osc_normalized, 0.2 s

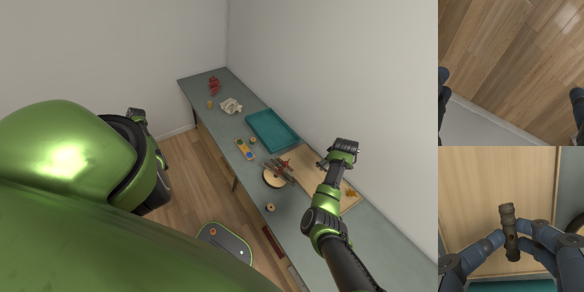R 710 -254 142, -4 2 -100, -88 48 5, 9, tips 0 -14 145, 12 12 147, -12 13 146. L 283 730 93, 0 0 -100, -100 0 0, 126, tips 0 75 145, 12 -74 147, -12 -74 147. Base. Camera 95 40 876, 48 30 -83, 53 -85 0

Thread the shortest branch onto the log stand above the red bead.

[0.000, 0.000, 0.000, 0.000, 0.000, 0.000, 1.00, 0.000, 0.000, 0.000, 0.000, 0.000, 0.000, 0.000, 0.000, 0.000, 0.000, 0.000, 0.000, 0.000, 0.000, 0.000, -1.00, 0.000, 0.000, 0.000, 0.000, 0.000, 0.000, 0.000, 0.000, 0.000, 0.000, 0.000, 0.000]
